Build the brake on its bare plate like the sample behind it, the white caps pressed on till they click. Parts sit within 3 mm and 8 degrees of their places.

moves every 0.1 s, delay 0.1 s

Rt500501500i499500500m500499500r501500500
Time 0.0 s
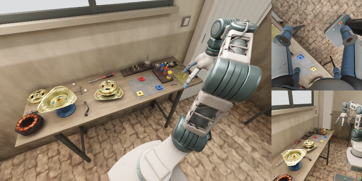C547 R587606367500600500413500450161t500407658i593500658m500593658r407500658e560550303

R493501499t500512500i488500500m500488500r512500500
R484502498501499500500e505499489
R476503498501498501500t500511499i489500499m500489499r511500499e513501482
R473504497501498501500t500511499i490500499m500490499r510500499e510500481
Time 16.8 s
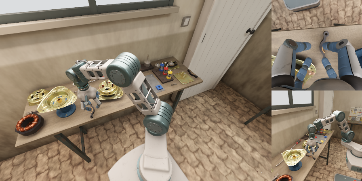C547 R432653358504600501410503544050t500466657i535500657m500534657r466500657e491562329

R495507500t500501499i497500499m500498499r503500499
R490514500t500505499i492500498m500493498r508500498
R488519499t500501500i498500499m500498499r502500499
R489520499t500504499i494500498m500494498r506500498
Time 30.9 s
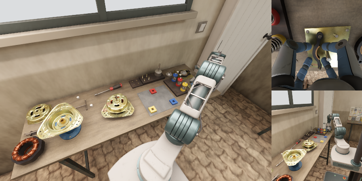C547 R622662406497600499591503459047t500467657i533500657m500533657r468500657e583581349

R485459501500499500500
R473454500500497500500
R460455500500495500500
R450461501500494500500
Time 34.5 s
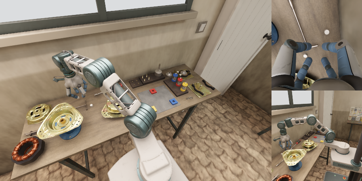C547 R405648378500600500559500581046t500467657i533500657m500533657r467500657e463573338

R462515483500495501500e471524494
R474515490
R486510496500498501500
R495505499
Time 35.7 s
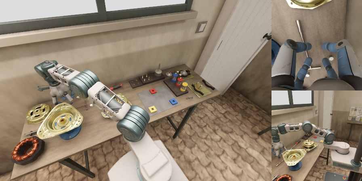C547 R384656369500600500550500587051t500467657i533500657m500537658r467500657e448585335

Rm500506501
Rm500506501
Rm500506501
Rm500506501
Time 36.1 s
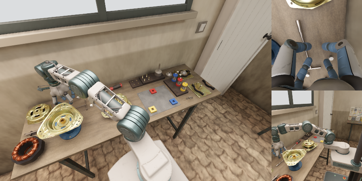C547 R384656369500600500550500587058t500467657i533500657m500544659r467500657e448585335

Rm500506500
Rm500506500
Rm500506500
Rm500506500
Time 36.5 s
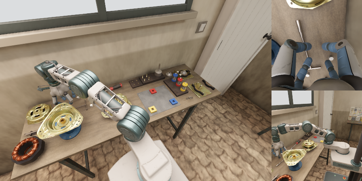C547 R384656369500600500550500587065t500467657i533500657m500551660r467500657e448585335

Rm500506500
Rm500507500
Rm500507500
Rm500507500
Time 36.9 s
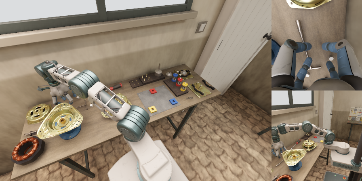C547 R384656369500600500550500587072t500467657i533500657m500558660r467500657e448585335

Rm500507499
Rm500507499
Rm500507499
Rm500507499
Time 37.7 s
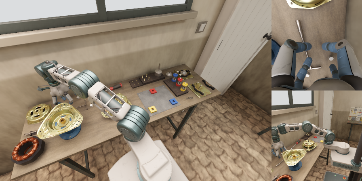C547 R384656369500600500550500587087t500467657i533500657m500574658r467500657e448585335

Rm500503500
Rm500503500
hold
R501502502
R501506506m500501500
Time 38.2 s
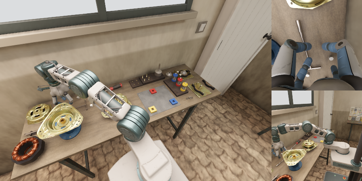C547 R384656369500600500550500587094t500467657i533500657m500580658r467500657e448585335

R502511509
R502514510
R502515508
R501514506
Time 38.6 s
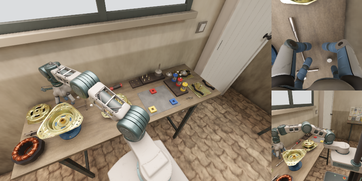C547 R385661372500600500550500587095t500467657i533500657m500581658r467500657e447587337

R501512503
R500509501
R500505501501500500500
hold
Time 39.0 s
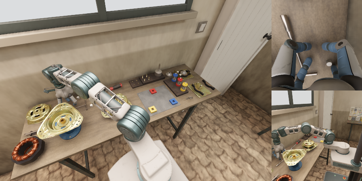C547 R385666374500600500550500587095t500467657i533500657m500581658r467500657e447589338

hold
Rt500504500i496500500m500496500r504500500
Rm500488500
R501500501
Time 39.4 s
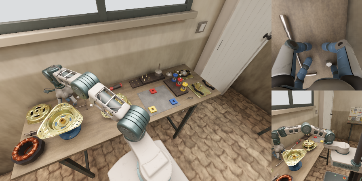C547 R385666374500600500550500587091t500469657i531500657m500579658r469500657e447589338

Rm500489500
R501500502m500489500
R501500502m500489500
Rm500489500
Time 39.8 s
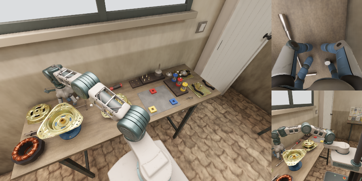C547 R385666374500600501550500587076t500471657i529500657m500566658r471500657e447589338

R501500501m500488500
R501500502m500488500
R501500502m500488500
R501500501m500488499
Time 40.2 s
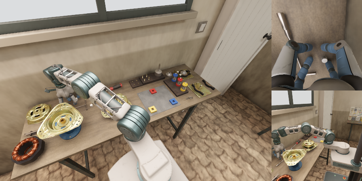C547 R386666375500600500550500586061t500471657i529500657m500551658r471500657e447589338

R501500501m500487499
Rm500488500
Rm500489500
R500501500t500501500i498500500m500499500r502500500
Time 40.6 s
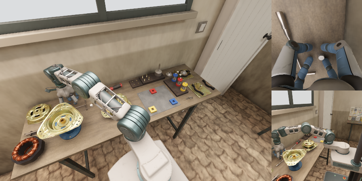C547 R386666375500600500550500587046t500471657i529500657m500536657r471500657e447589338

Rt500505498i492500497m500497498r508500497
R500502500t500508497i487500495m500492496r513500495
hold
Ri495500498m500494498r505500498
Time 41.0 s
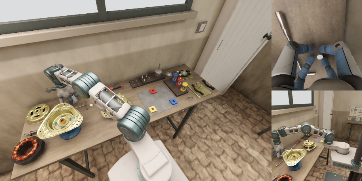C547 R386666375500600500550500587033t500477655i520500654m500530655r480500654e447590338

Rt500493503i510500504m500500503r490500504
hold
Rm500502503
R500500500t500495502i505500502r495500502
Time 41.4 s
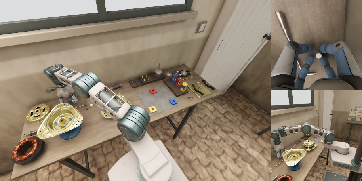C547 R386666375500600501550500587035t500474656i526500657m500528657r475500656e447590339

R500499500t500496501i503500501m500502501r496500501
R500499500t500496501i503500500r496500501
Rm500501500r498500500
R500499500t500499500i501500500
Rt500501500i499500500r501500500
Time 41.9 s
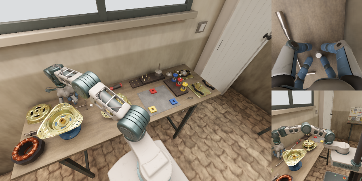C547 R386666375500600500550500587041t500469658i530500657m500529658r470500657e447589338

Ri499500500
Rt500502499i498500499m500498499r502500499
Rt500501500i499500500m500499500r501500500
Rt500501500
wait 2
R500502500
R500503500
hold
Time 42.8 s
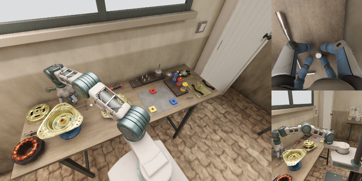C547 R386666376500600501550500587038t500472657i528500657m500528657r472500657e447589339

hold
Rt500505500i495500500m500495500r505500500
hold
Rt500505500i495500500m500495500r505500500
Rt500505500i495500500m500495500r505500500
Rt500505500i495500500m500495500r505500500
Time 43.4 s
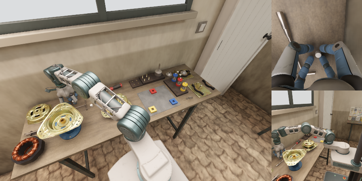C547 R386666375500600500550500587029t500476658i524500657m500524657r476500657e447590339

Rt500505500i495500500m500495500r505500500
Rt500505500i495500500m500495500r505500500
Rt500505500i495500500m500495500r505500500
Rt500505500i495500500m500495500r505500500
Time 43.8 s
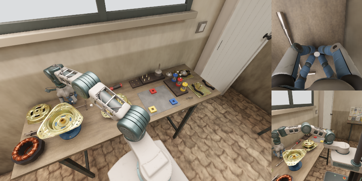C547 R386666375500600500550500587018t500482658i518500657m500518658r481500658e447590339

Rt500502499i498500499m500498499r502500499
Rt500510495i486500492m500485492r515500492
Rt500517489i474500483m500474483r526500483
R501501500t500521487i469500479m500468478r531500479
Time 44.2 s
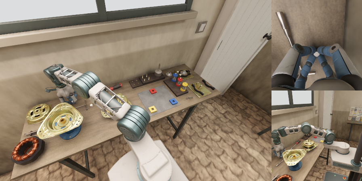C547 R386666375500600500550500587013t500484657i515500657m500516657r484500657e447590339

R500497500m500469479
R500492500
R500487499
R500486499
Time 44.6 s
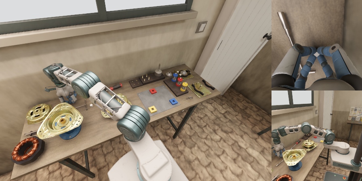C547 R386664375500600500550500587011t500485657i515500657m500515657r484500657e447589338

R500491499
hold
hold
R499493499
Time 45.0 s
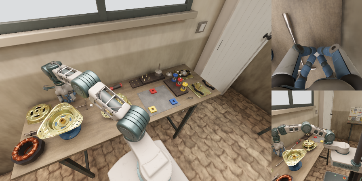C547 R386661375500600501550500587011t500485657i515500657m500515657r484500657e448587338

R498487497
R497482495
R499479494
R512478496
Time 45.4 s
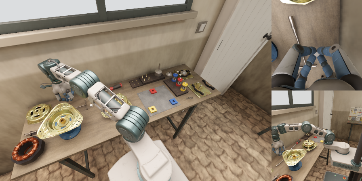C547 R385655373500600501550500587011t500485657i515500657m500515657r484500657e447586337

R528478499500501500500e528475502
R545479500
R556481497499501500500
R560482490499501500500
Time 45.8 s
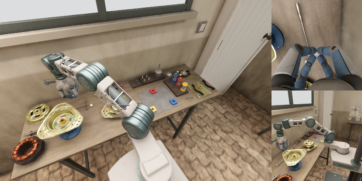C547 R399646373499600501551499586011t500485657i515500657m500515657r484500657e458576336

R560482486
R559481484499501499500
R557480482499502499500
R553480482
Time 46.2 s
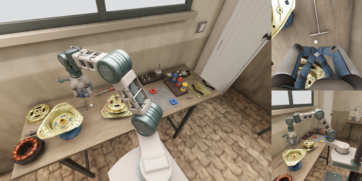C547 R424638367499600501552500585011t500485657i515500657m500515657r484500657e483560332

R547481484499501499500
R536486488
R525493492
R513497496
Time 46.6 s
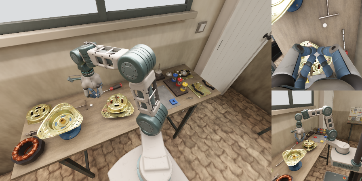C547 R442631361499600501554500584011t500485657i515500657m500515657r484500657e502552325

R504499499
hold
hold
B499500500
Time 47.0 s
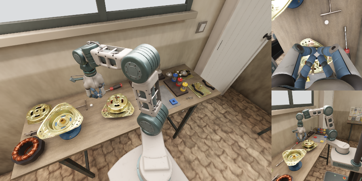C547 R445631361500600500554500584011t500485657i515500657m500515657r484500657e505552324

B492500500
B480500500
Rt500519489m500469479r530501480 B466500500
B455500500
